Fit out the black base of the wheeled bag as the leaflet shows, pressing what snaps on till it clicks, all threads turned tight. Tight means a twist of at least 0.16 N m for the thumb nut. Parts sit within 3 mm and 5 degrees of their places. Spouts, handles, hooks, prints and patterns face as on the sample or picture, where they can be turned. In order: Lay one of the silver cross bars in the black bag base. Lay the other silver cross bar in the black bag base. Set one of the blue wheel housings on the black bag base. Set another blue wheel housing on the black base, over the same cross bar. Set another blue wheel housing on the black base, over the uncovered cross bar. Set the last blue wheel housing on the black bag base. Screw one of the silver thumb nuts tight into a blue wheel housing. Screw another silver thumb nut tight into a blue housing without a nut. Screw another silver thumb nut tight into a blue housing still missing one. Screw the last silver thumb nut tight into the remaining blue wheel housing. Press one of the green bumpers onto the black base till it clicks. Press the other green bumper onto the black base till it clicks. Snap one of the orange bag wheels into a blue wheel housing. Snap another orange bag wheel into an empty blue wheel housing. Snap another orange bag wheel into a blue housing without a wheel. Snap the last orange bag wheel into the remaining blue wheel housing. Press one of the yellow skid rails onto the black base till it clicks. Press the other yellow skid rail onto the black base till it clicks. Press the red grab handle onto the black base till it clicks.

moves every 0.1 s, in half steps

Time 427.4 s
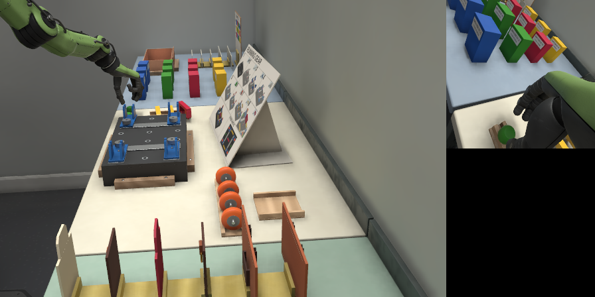C523 R419629657501600500574499568035t515522625i524571625m506572626r490540566e380553575

R499532503501496502500
R500528500
R500520500500496500500
R500514500
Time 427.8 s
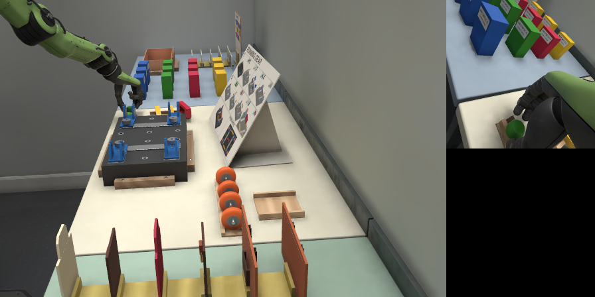C523 R419636657500600500572500569035t515522625i524571625m506572626r490540566e378552580

R500506500
hold
hold
Rt500505500i500496500m500495500
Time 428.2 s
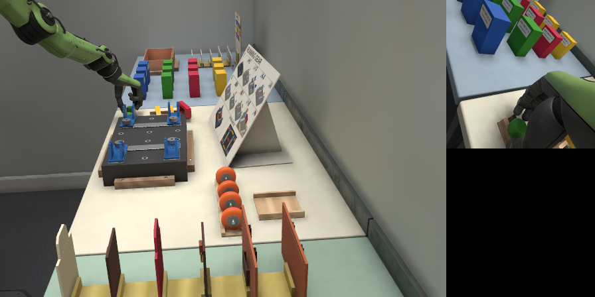C523 R419637657500600500572500570034t515522625i524571625m506571626r490540566e378551581

Rt500506500i500495500m500494500
Rt500506500i500495500m500494500
Rt500506500i500495500m500494500
Rt500501500i500495500m500499500
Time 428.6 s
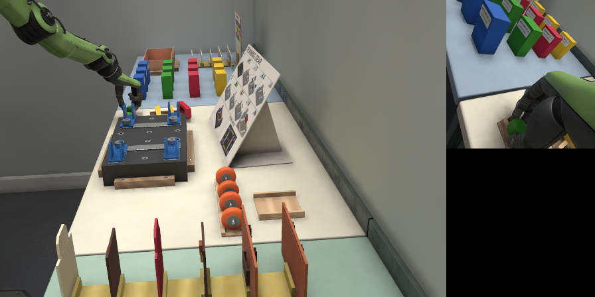C523 R419637657500600500572500570022t515528625i524565626m506565626r490540566e378551581

Ri500495500
Rt500505499i500499500m500496499
Rt501511497i499498499m500494498r500500498
Rr500500497
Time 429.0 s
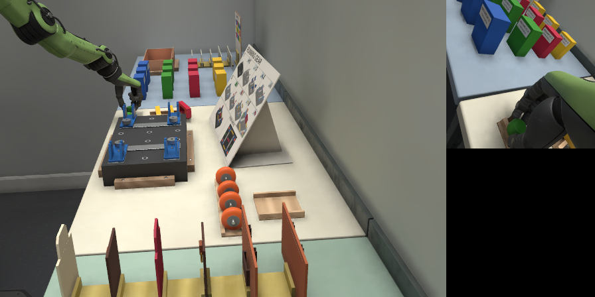C523 R419637657500600500572500570021t515528625i524564626m506564626r490540565e378551581

Ri499497499r500500497
Ri500496499r500500497
Rm500494498r500500497
Rt500510498r500500497
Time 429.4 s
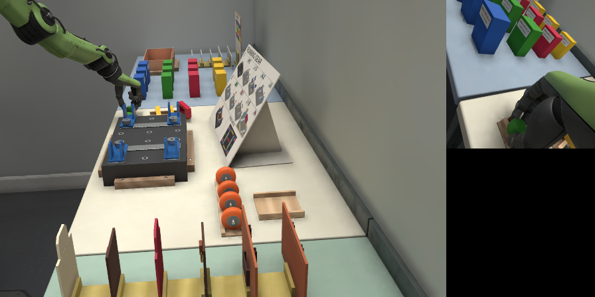C523 R419637657500600500572500570020t515529624i524564626m507564626r490541561e378551581

Rr500500497
R501490502i499496499
R505476502501500497500r500501498
R509452496500504496500i499495499
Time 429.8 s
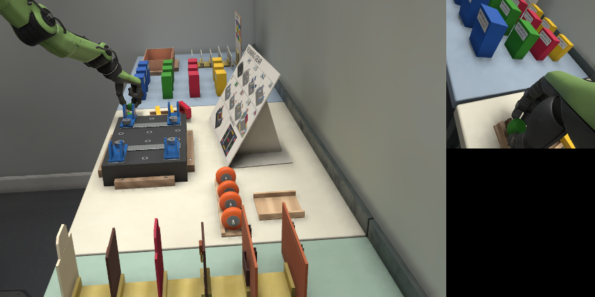C523 R420633657501600500572499570020t515529625i524564626m507564626r490541558e378552579

R514436487502506495500r500501499
R530442461503510492500t501511497r500501499
R549458435503516492500t501512497i499495498m499493497
R557470420503518492500r499501499
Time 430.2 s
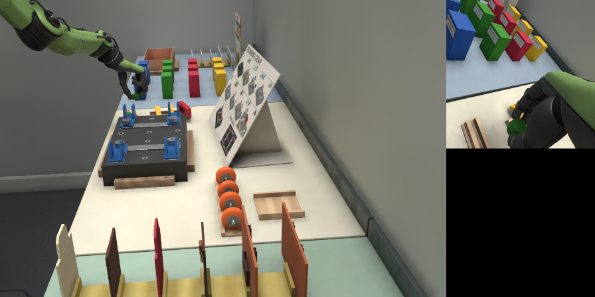C523 R428622648507600502578494562020t515529625i524563625m506564626r490542557e386552565

R556474418506516493500
R554472417506514493500
R551468416506514493500
R546464414507512492500
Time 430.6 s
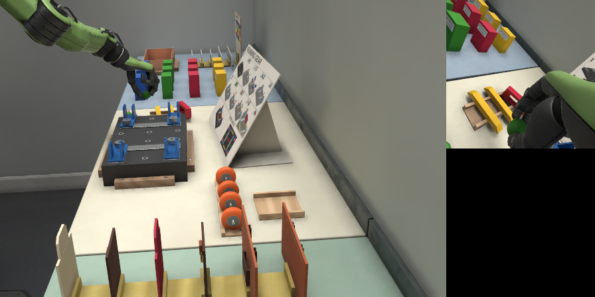C523 R440615630513599505584486553020t515529625i524563625m506564626r489543556e398546548

R537462414508510494500
R519460414508508498500
R500458416507504501500
R476466425505502506500
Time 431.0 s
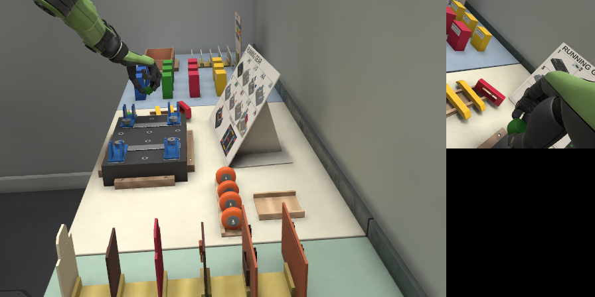C523 R443607614515598510585482549020t515529625i524563625m506564626r489543556e412527532

R458476436502500510500
R459488451499500512500
R469496468500500509500
R483502484498500505500
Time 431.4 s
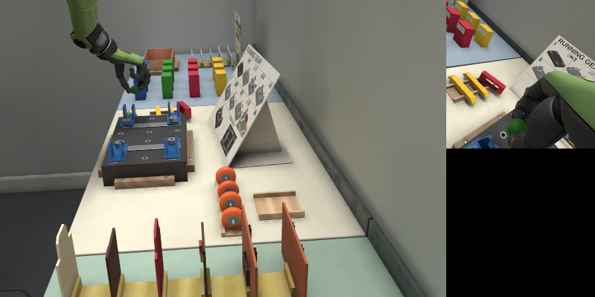C523 R435603603507599511586488549020t515529625i524563625m506564626r489543556e419511530

hold
hold
hold
B500500499
B500500491
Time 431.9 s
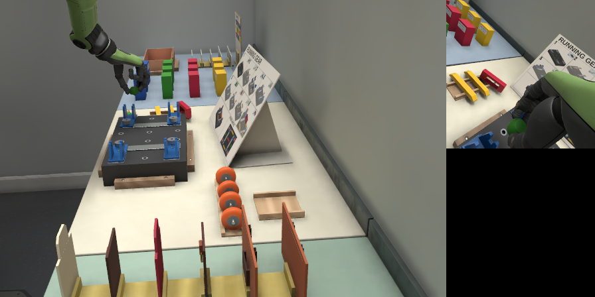C523 R435604603507599510586489549020t515529625i524563625m506564626r489543556e419511530

B500500476
R501498497 B500500458
B500500444
R501498497t500512497 B500500435
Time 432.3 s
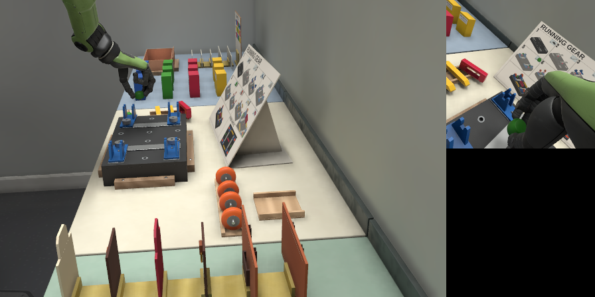C523 R442604587508599509591489540020t515529625i524563625m506564626r489543556e419510517

R501500497 B500500431
B500500433
B500500438
B499500448
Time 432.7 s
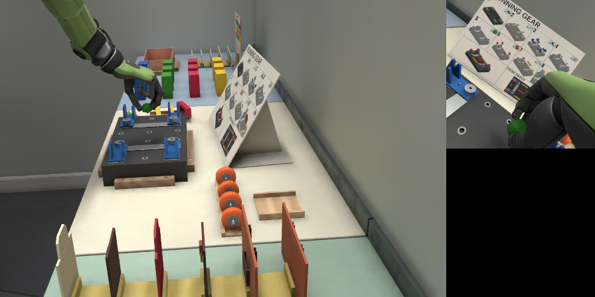C523 R451604558510599508597489521020t515529625i524563625m506564626r489543556e414510493

R500498503 B499500461
B500500478
R499500504
R499500507
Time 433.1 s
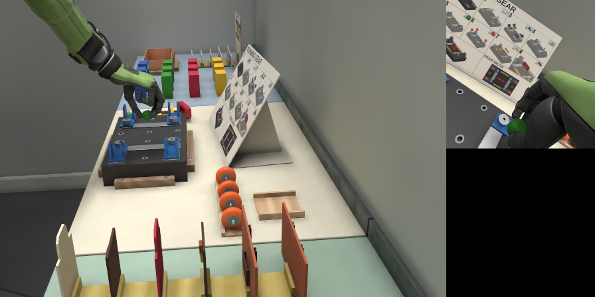C523 R453604546510599507599489513020t515529625i524563625m506564626r489543556e411510484

R499500504
hold
hold
R500500500500500500500
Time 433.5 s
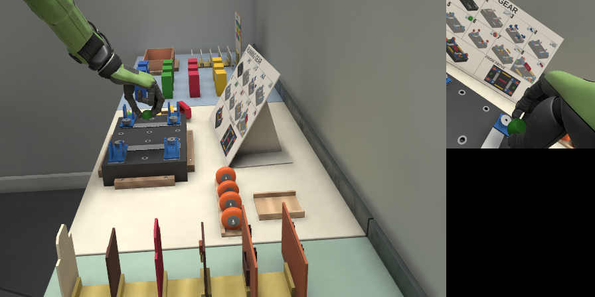C523 R452604547510599507598489513020t515529625i524563625m506564626r489543556e411511485

R500500500
hold
hold
R500508492499500501500
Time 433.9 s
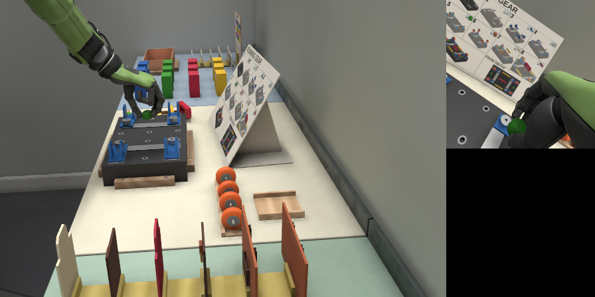C523 R453604547510599507598489513020t515529625i524563625m506564626r489543556e411511485

R499518480497498503500
R497534462495498506500
R495546449493496507500
R494556445495496509500
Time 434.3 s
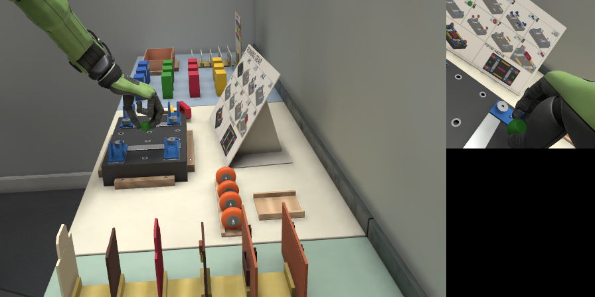C523 R452610539506600504599493516020t515529625i524563625m506564626r489543556e408513482

R494556451495494509500
R495546470
R497530492499498501500
R499514501
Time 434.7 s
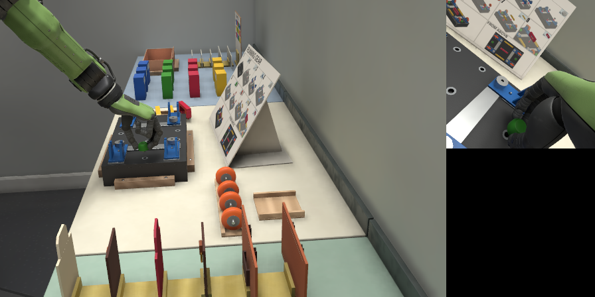C523 R451620532502600501598497518020t515529625i524563625m506564626r489543556e401521480

hold
R500500500t499512497
hold
R500500500500498500500
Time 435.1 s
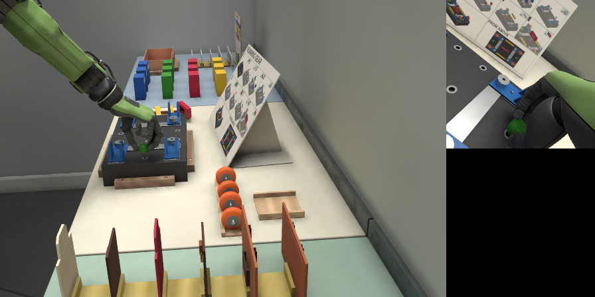C523 R451621532502600501598497518020t514529625i524563625m506564626r489543556e401522480

R499500501500496500500
R499500501500496500500
R500502500500494500500
R500502500500494500500
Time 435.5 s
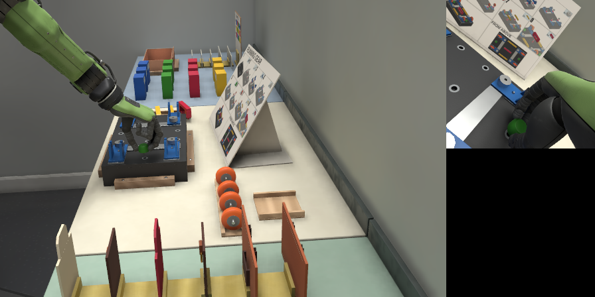C523 R451621533502600501598498522020t514529625i524563625m506564626r489543556e401522480

R500502500500494500500
R500502500500494500500
R500508500
R499512501
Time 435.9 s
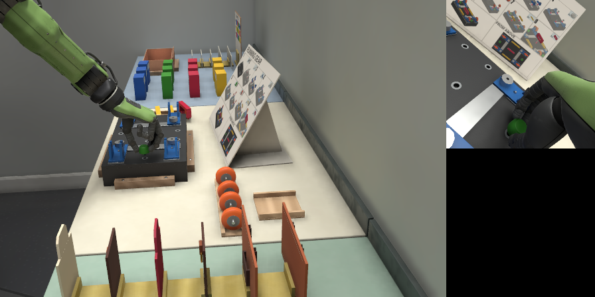C523 R451622532502600501597498525020t514529625i524563625m506564626r489543556e400522480

R499514501500502500500
R500512500
R500512500499504499500
R499512501
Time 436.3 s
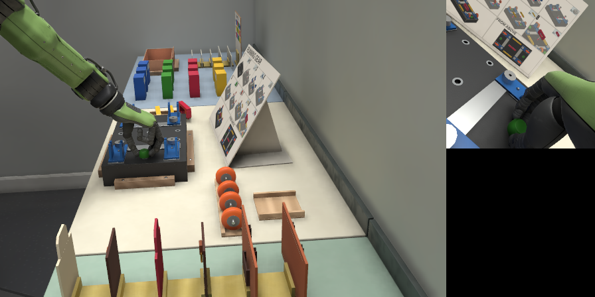C523 R451625532502600501597498524020t514529625i524563625m506564626r489543556e398526480

R500508500500502500500t501512497i499495499
hold
hold
Rt501506499i499497499m500497499
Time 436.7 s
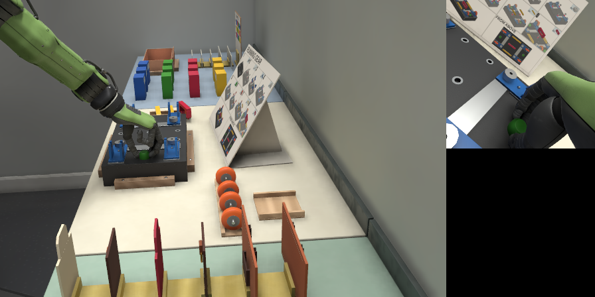C523 R451626533502600501597498523020t514529625i524563625m506564626r489543556e397528481

Rt499500500i500500499m500499500
Rt500499500i500501500m500501500
Rt500497500i500503500m500503500
Rt500496500i500504500m500504500
Rt500494500i500507500m500507500r500499502
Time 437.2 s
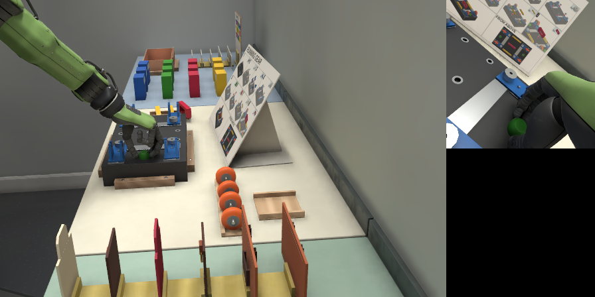C523 R451626533502600501597498523025t514526625i524566625m506566626r489543556e397528481

Ri500505500m500508499r500499505
R500500500t501498499m500508499r501499505
Rm500507500r501499506
Rt501500500m500508501r500499505
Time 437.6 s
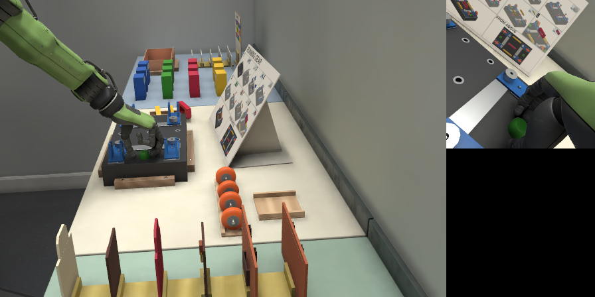C523 R450626533502600501597498523034t515522624i524572625m506569624r490541562e397528481

Rr500499504
Rm500508501
Rm500508501
Rm500509501
hold
R501498499
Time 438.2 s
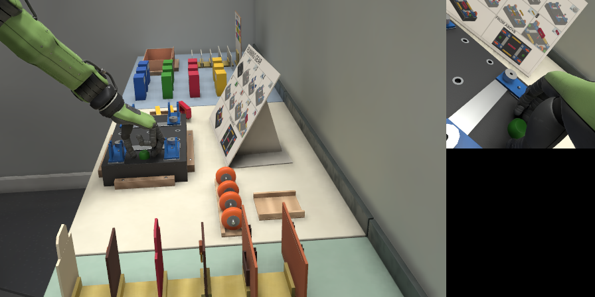C523 R451626533502600501597498523034t515521625i524572625m506570625r490540566e397528481

R503490497m501509501
R501482496m501510501
R498476496
R497478497
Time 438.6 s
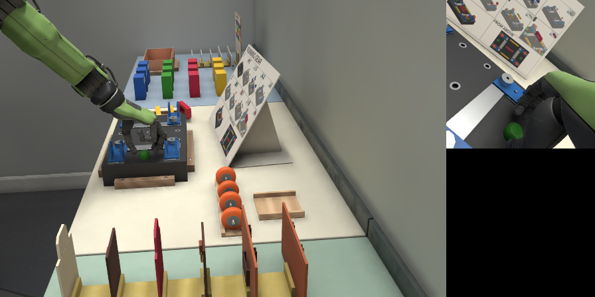C523 R451622533502600501597497523037t515521625i524572625m507575626r490540566e400524480

R499488499m500504500
R500498500m500501500
Rm499499500
Rm499498500
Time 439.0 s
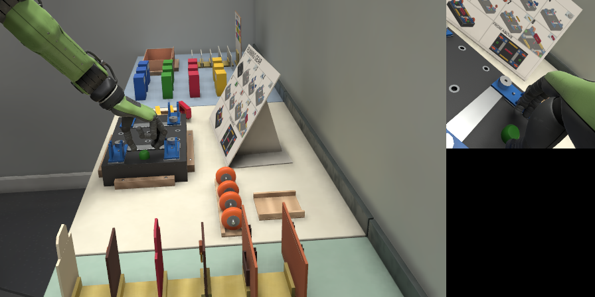C523 R451621533502600501597497523038t515521625i524572625m507577626r490540566e401522480

R500500500500500500500m499498500
Rm500497500
Rt500505500i500496500m500495500
R499500499m500495500
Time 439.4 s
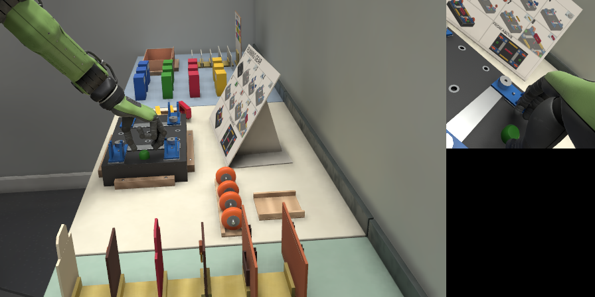C523 R451621533502600501597497523035t515523625i524571625m506573626r490540566e401522480

Rt500505500i500496500m500494500
Rt500505500i500496500m500494500
Rt500505500i500496500m500494500
Rt500505500i500496500m500494500
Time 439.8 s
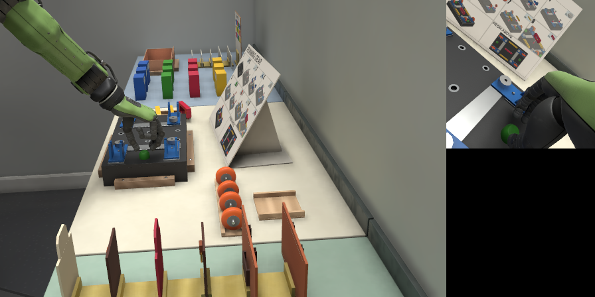C523 R451621533502600501597498523021t515529625i524565625m506566626r490540566e401522480

Rt500504500i500496500m500494500
Rt500505500i500496500m500494500
Rt500505500i500495500m500494500
Rt499505499i500495500m500494499
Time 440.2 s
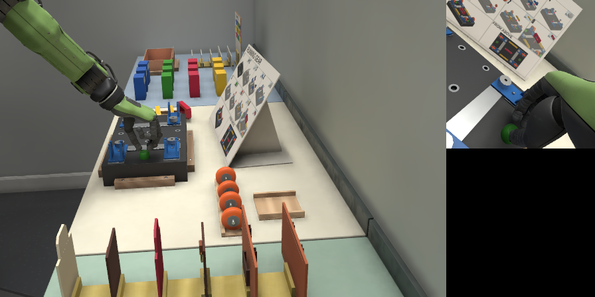C523 R451621533502600501597498523009t516535625i524560625m506558626r490540566e401522480

Rt499505500i500495500m500494499
Rt500504500i500495500m500494500
Rt500504500i500495500
Rt500502500i500497500m500499500
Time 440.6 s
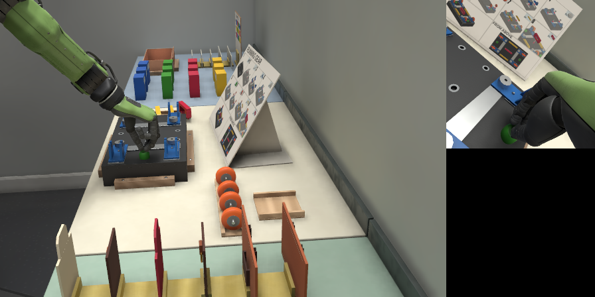C523 R451621533502600501597498523000t515540625i524554626m506551626r490540566e401522480

Rt501509498i499496499m500496498r500500499
Rt502518493i498492496m499491495r500500497
Rt502519492i498491496m499490495
Rt501509496i499496498m500495497r500500497
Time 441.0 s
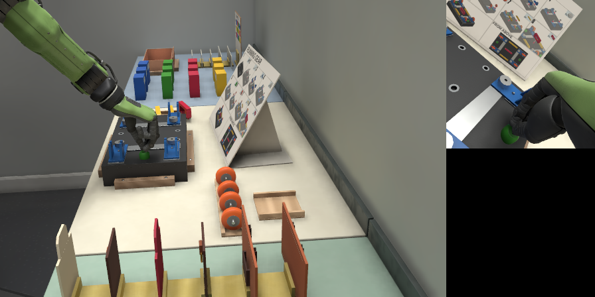C523 R451621533502600501597498523000t515545624i524551625m506550625r490540563e401522480

Rt500502499i499499500m500499499r500500497
R500502500t500501499i499500500r500500497
R499506499i500499500m500499500r500501498
R497510497
